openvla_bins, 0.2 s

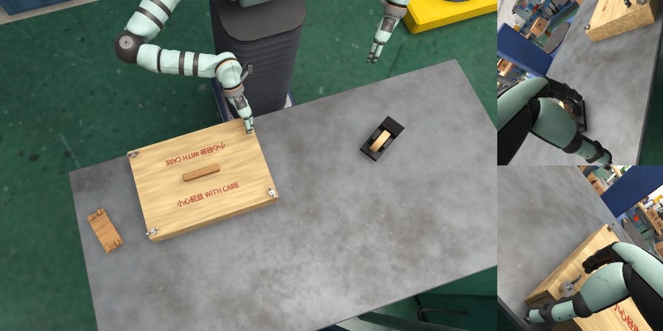R -13 -155 1250, -1 31 95, 43 86 -28, 81, tips 37 -11 100, 11 86 104, 2 83 106. L 395 -371 1186, -1 31 95, 30 -91 30, 74, tips 13 4 105, 18 -83 105, 3 -83 106. Base. Camera 2091, 1 -31 -95

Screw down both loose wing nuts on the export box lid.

129 127 125 128 127 123 255 118 132 132 130 127 129 128 130 128 129 128 128 128 128 128 255 128 130 128 128 127 128 128 127 128 128 128 128
